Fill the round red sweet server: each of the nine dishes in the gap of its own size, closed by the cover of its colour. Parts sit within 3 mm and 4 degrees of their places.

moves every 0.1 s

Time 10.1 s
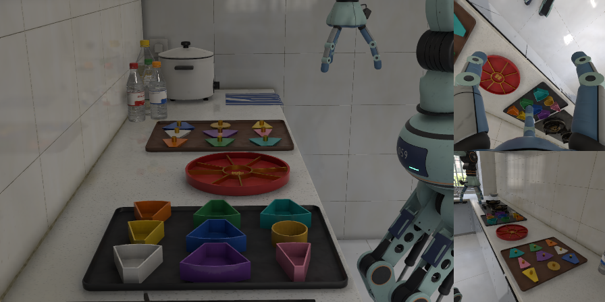C518 R574553591501600500527500404142t500418647i571541647m429541647e642459634

hold
R500501500
Re498495498
R500501500e496489497
Re494483496
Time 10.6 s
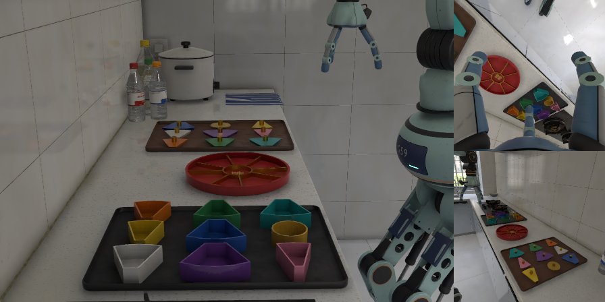C518 R574553591500600500527500404142t500418647i571541647m429541647e641457634

R500502500e492481495
Re492480494
R500501500e492482494
R500500500e493485495
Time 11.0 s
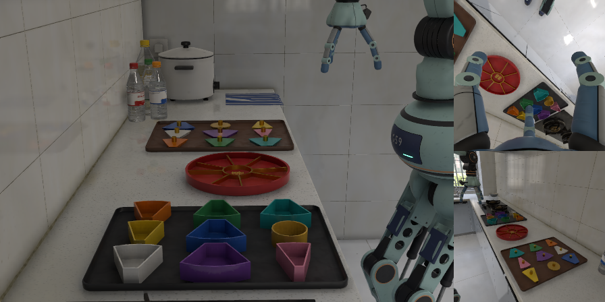C518 R574553591501600500527500404142t500418647i571541647m429541647e638449632

R500499500e495489496
Re497494498
hold
hold
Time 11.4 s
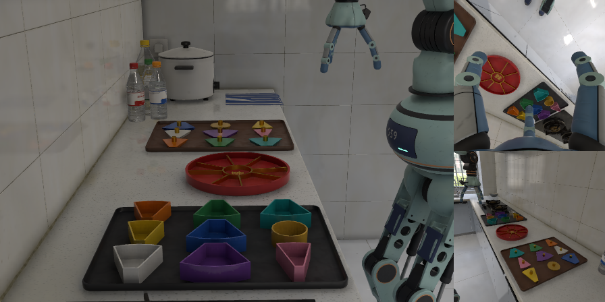C518 R573553591501600500527500404142t500418647i571541647m429541647e636445630

hold
hold
hold
hold
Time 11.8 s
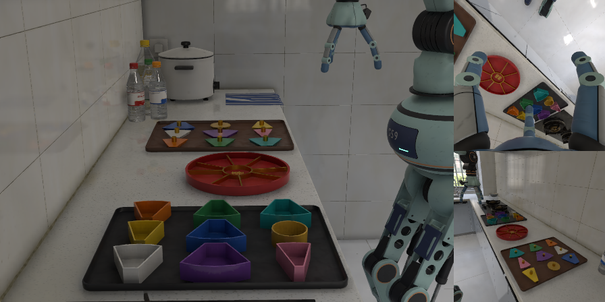C518 R574553591501600500527500404142t500418647i571541647m429541647e637445631

B501503499
B502506498
B504509496
B505513495
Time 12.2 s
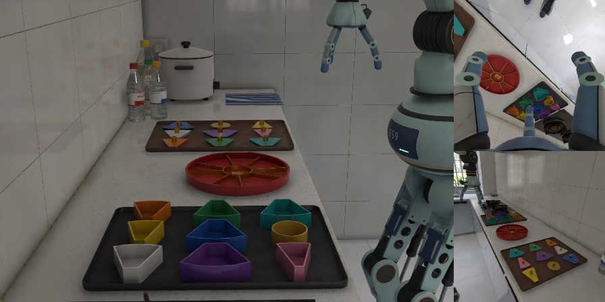C518 R573553590501600500526500403142t500418647i571541647m429541647e636445628

B506516494
B507519493
B508522492
B509525490
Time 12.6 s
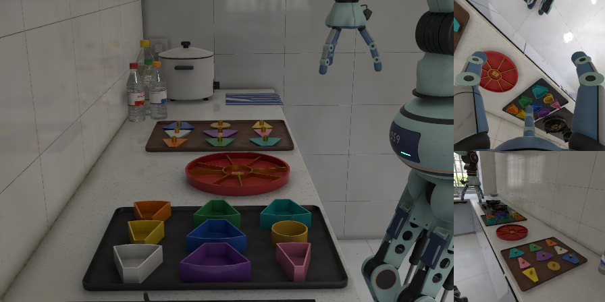C518 R571553583501600500524500403142t500418647i571541647m429541647e635445620

B510527489
B511529489
B512531489
B513533487
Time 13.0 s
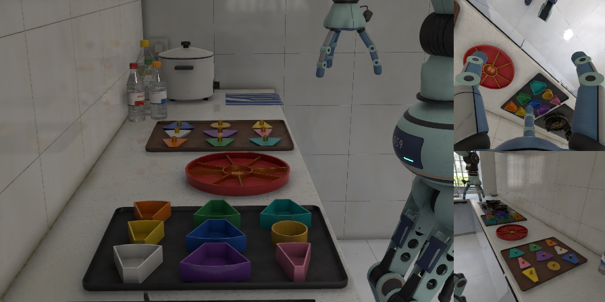C518 R568553572501600500521500402142t500418647i571541647m429541647e633445607

B514535486
B514536486
B514537486
B515538485
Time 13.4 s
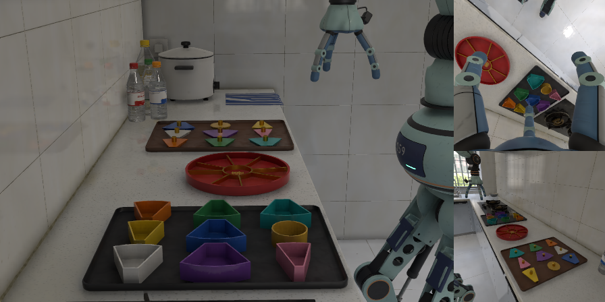C518 R564553559501600500517500401142t500418647i571541647m429541647e630445591

B515539485
B515539486
B515540485
B515538485
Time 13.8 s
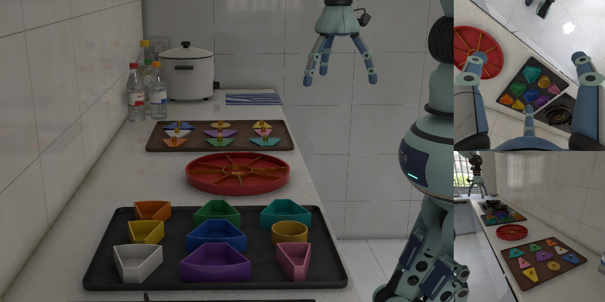C518 R558553544501600500512500401142t500418647i571541647m429541647e626445574

B515538485
B514538485
B514537486
B513535487
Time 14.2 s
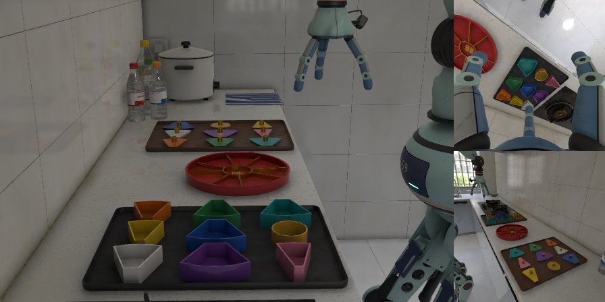C518 R553553531501600500508500400142t500418647i571541647m429541647e622445557

B513532488
B512531488
B511529489
B510527489
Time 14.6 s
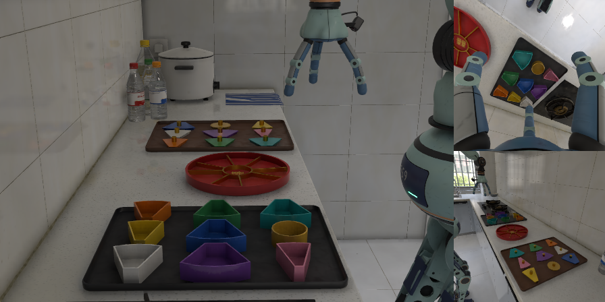C518 R547553520501600500504500400142t500418647i571541647m429541647e617445543

B509524490
B508522492
B507518493
B506516494
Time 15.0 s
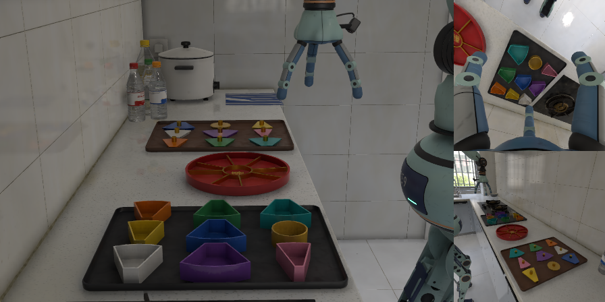C518 R543553512501600500501500400142t500418647i571541647m429541647e614445534

B505513495
B504510497
B502506498
hold
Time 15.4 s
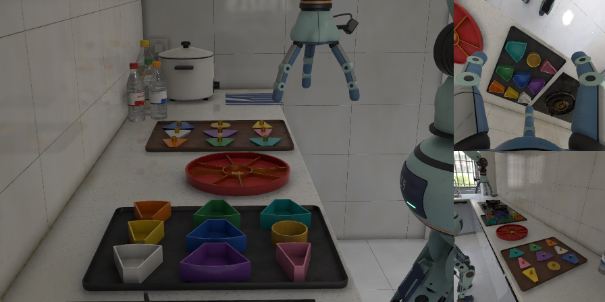C518 R541553508501600500500500400142t500418647i571541647m429541647e612445530

hold
R500500500500505500500t500503500i497498500m503498500
R498500498500511500500t500512500i490494500m510494500
R497500496500520500500i490494500m510494500
